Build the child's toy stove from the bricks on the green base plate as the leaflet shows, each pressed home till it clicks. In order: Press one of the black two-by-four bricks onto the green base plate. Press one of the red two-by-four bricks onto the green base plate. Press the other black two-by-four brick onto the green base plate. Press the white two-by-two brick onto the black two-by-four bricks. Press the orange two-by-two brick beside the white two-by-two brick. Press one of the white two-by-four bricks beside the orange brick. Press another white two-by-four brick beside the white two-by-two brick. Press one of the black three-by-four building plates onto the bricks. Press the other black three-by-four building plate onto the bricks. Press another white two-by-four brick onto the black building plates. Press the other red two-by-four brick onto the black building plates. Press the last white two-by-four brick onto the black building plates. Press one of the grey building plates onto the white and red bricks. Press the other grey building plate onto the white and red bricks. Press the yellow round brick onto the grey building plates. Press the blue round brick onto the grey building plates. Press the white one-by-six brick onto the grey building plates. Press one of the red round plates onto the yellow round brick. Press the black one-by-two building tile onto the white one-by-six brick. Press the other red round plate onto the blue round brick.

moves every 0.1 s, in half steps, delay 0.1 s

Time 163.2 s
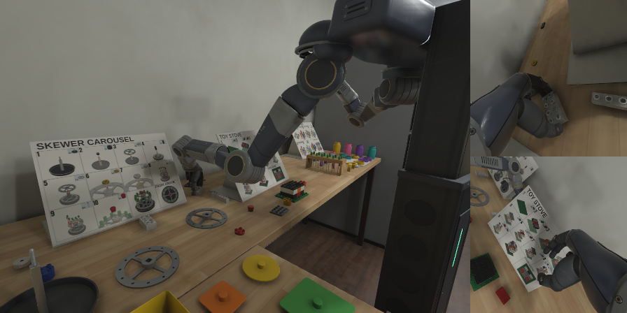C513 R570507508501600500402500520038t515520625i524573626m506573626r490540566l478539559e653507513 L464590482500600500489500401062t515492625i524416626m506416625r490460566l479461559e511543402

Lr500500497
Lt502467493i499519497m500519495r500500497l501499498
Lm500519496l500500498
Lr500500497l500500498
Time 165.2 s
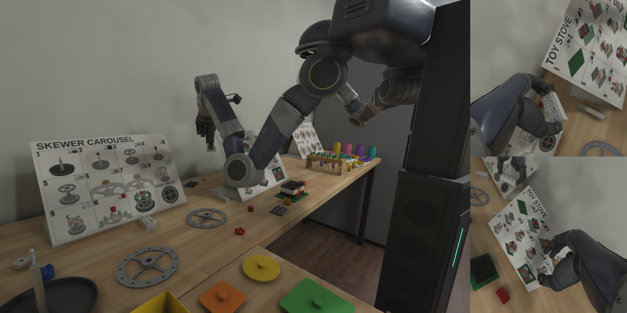C513 R570507508501600500402501520038t515520625i524573626m506573626r490540566l478539559e653507513 L483536461500600500516500401058t515490624i523418625m506418625r490457556l478458551e511544395

L598492515500468498500
L601504525500470498500
L600512530500472498500
L598518532500474498500
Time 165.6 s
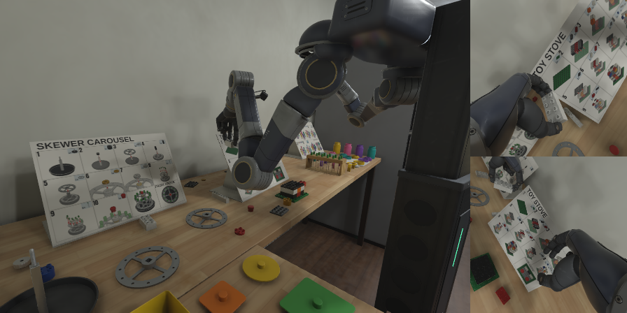C513 R570507508501600500402501520038t515520625i524573626m506573626r490540566l478539559e653507513 L504534464501600500540500408058t515490624i523418625m506418625r490457556l478458551e518548400

L594520531500478500500e521504528
L574516525500484500500
L554512518500488500500
L546512514500492498500e504496516
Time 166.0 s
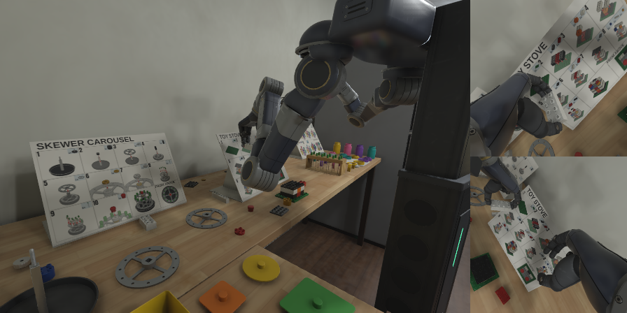C513 R571507508501600500402500520038t515520625i524573626m506573626r490540566l478539559e653507513 L523538471501600500555500416058t515490624i523418625m506418625r490457556l478458551e523549406

L547510515501494498500e456472513
L560512520502492500500e404434527
L577522523500488498500e396404556
L588530522498486499500e433402582
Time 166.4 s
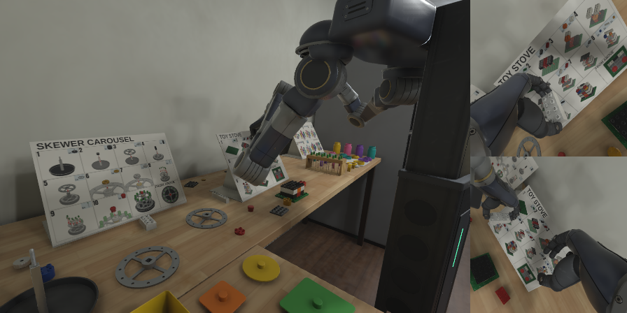C513 R571507508500600500402500520038t515520625i524573626m506573626r490540566l478539559e653507513 L535541475501600501560500420058t515490624i523418625m506418625r490457556l478458551e513542410

L592532523500488498500e481418593
L594536525500490498500e521450588
L592542523500490498500e550484570
L585554521501492498500e561508547
